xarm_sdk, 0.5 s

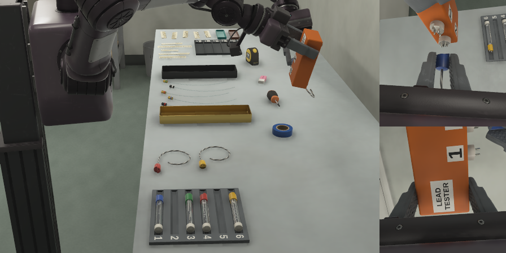R 571 -293 380, 88 -17 -44, 25 96 13, 64. L 577 -209 323, -6 -72 -69, -95 26 -20, 18. Camera 65 -1344 727, 19 88 -43, 98 -22 0
right.set_servo_cartesian([571.5, -293.0, 380.1, 163.3, 62.7, 150.4])
right.set_gripper_position(492)
left.set_servo_cartesian([577.4, -208.6, 322.9, -164.3, -43.8, -116.5])
left.set_gripper_position(140)

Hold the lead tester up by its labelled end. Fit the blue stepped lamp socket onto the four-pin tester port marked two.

right.set_servo_cartesian([571.4, -293.4, 380.1, 163.1, 62.6, 150.2])
right.set_gripper_position(416)
left.set_servo_cartesian([577.6, -209.2, 322.8, -164.3, -43.8, -116.5])
left.set_gripper_position(2)
